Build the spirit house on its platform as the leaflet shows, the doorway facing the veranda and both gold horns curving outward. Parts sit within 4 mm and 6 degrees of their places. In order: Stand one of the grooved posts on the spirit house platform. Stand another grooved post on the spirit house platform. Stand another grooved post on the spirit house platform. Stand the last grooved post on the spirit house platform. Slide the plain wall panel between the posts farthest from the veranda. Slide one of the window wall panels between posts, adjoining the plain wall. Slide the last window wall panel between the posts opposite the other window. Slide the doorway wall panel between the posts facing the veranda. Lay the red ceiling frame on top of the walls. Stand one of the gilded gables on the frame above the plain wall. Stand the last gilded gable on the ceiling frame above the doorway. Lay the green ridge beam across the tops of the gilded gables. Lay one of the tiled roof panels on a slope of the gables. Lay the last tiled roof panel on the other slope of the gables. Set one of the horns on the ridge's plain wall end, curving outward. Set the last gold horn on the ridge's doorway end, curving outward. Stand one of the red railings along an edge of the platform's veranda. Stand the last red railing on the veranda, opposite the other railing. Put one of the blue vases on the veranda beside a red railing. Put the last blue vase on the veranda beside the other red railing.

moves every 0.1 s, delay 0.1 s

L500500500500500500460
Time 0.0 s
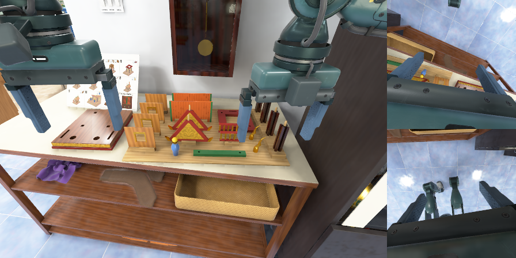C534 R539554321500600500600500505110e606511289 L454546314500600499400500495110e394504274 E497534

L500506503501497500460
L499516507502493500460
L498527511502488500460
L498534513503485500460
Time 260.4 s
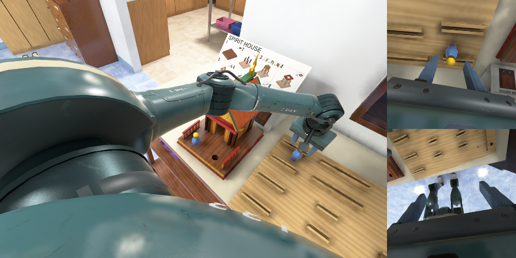C549 R596550259500600500566500425110e613506186 L596636347519597514440501580052e513568335 E549549

L502509502501501500500
L504519504501501501500
L505527504
L505529504
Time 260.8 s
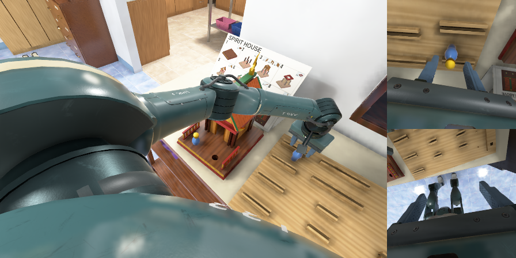C549 R596550259500600500566500425110e613506186 L598643348519597514441499580052e516570331 E549549

L504527503
L504521503500500500460
L503512502500500500460
L501505501500500500460
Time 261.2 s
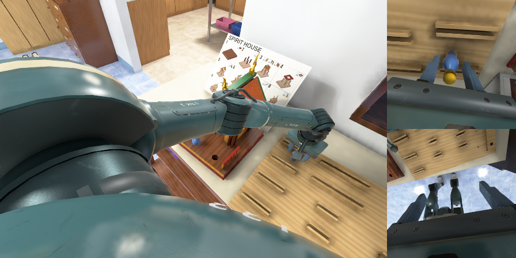C549 R596550259500600500566500425110e613506186 L599652349518597514441500580039e521573324 E549549

L500501501500500499461
hold
hold
hold
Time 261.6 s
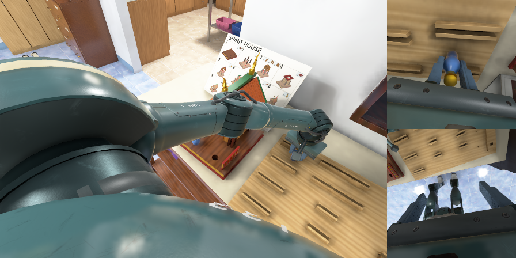C549 R596550259500600500566500425110e613506187 L600652349519597514441500580031e521573324 E549549

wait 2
L500493500
L500485500
L499475499
L495471497
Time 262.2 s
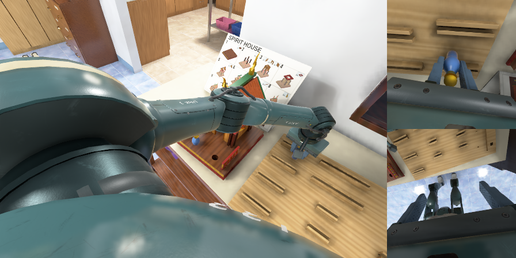C549 R596550259500600500566500425110e613506186 L599646349519597514441500580031e518571328 E549549

L488467494
L480466490
L469463486
L462461482e461491528
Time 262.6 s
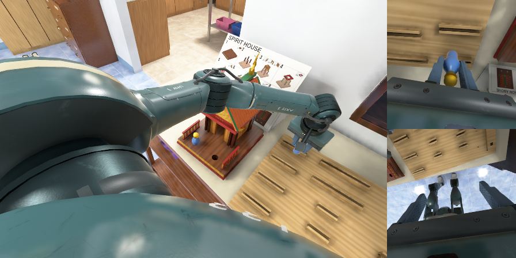C549 R596550259500600500566500425110e613506186 L591632345519597515441500580031e507566340 E549549

L457463482e460490525
L455468483e461489521
L452473486e459491518
L448478487e456491516
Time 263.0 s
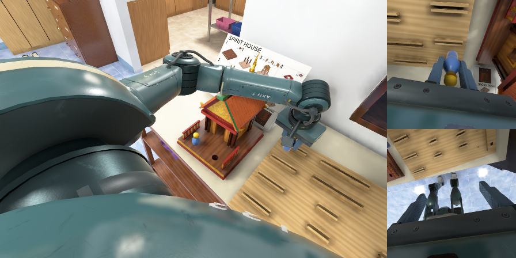C549 R596550259500600500566500425110e613506186 L572618338520597515441500580031e490562349 E549549

L443484490500500501500
L440488493
L439494495
L443499497
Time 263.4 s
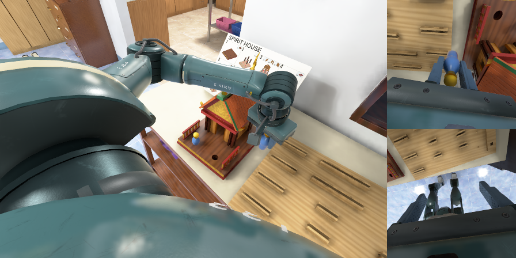C549 R596549259500600500566500425110e613506186 L548612335519597515441499580031e468558353 E549549

L449503500
L456507502
L462512505
L468518508
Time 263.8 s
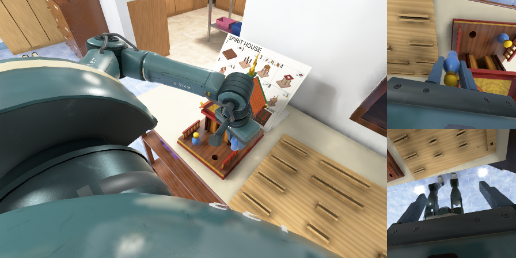C549 R596549259500600500566500425110e613506186 L529615335519597515441499580031e448555351 E549549

L475523510
L482527512
L489532516
L495536518
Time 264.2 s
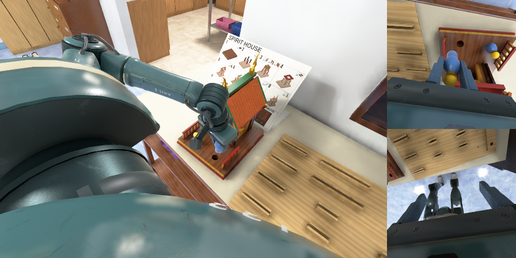C549 R596549259500600500566500425110e613506187 L521626340519597514441499580031e440555349 E549549

L500535517
L503532515
L504527510
L503521505
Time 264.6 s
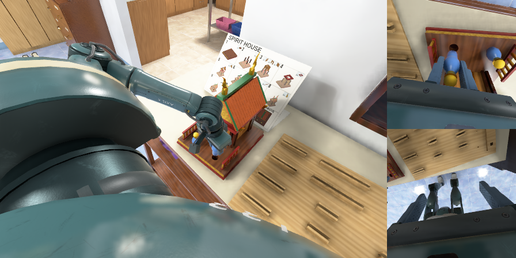C549 R596549259500600500566500425110e613506186 L522640346519597514441499580031e442559349 E549549

L501512501
hold
hold
hold
L500501500
